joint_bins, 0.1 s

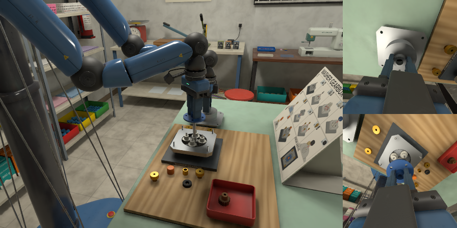R joints -22 26 81 0 -107 -13, 549 -23 1011, 0 0 -100, 58 -81 0, 23. L joints 4 28 59 0 -86 -16, 597 248 905, 0 0 -100, -22 -98 0, 34. Torso joints 825. Base. Camera 577 -752 1367, -13 89 -44, 99 13 -3

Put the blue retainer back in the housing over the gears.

128 128 127 128 129 128 0 128 128 128 128 128 128 64 128 128 128 128
